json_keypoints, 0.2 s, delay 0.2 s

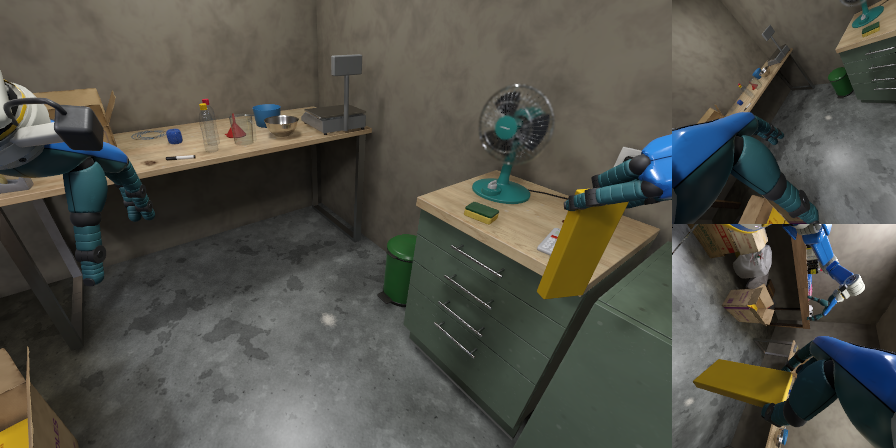R 428 -329 316, 71 0 -71, 0 100 0, 32, tips 15 14 124, 16 78 126, 6 45 63. L 460 192 282, 0 0 -100, -100 0 0, 96, tips 15 12 123, 21 -106 124, 4 -106 125. Base. Head -6 31. Camera 142 -10 482, 85 -8 -52, -10 -100 0
{"right": {"points": [342.9, -328.4, 400.9, 427.8, -354.9, 316.2, 427.9, -302.8, 316.0], "thumb": [15.4, 14.5, 124.2], "index": [15.9, 78.5, 125.6], "middle": [6.1, 44.8, 63.0]}, "left": {"points": [460.6, 191.6, 402.4, 402.2, 191.7, 282.5, 518.2, 191.9, 282.2], "thumb": [15.2, 12.0, 123.1], "index": [21.2, -105.7, 124.2], "middle": [4.1, -106.2, 125.3]}, "base": [0.0, 0.0, 0.000], "head": [-0.100, 0.549]}

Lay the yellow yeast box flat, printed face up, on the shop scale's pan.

{"right": {"points": [342.3, -328.7, 401.2, 427.2, -347.7, 316.5, 427.2, -310.8, 316.3], "thumb": [16.3, 34.7, 120.5], "index": [17.5, 57.6, 121.7], "middle": [6.2, 44.9, 63.0]}, "left": {"points": [460.0, 191.2, 402.6, 401.7, 191.3, 282.8, 517.7, 191.5, 282.5]}, "base": [22.3, 1.1, 0.007]}
